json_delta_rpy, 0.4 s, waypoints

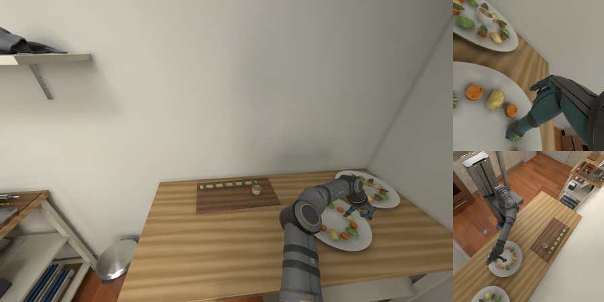R 428 -464 71, 0 0 -100, -27 -96 0, 59, tips 13 -9 104, 13 88 104, 5 37 63. Base. Camera 29 149 689, 85 -8 -52, -9 -100 0

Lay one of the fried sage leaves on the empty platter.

{"arm": {"position": {"x": 45.8, "y": 73.2, "z": -1.8}, "rotation": {"roll": -0.8, "pitch": -2.6, "yaw": 3.1}, "grip": 0.38, "thumb": {"thumb_x": 0.1, "thumb_y": 20.4, "thumb_z": -12.7}, "index": {"index_x": 0.0, "index_y": -20.5, "index_z": -12.1}, "middle": {"middle_x": 0.0, "middle_y": -0.1, "middle_z": -0.3}}, "base": {"forward": 0.1, "left": 0.1, "turn_left": 0.0}}
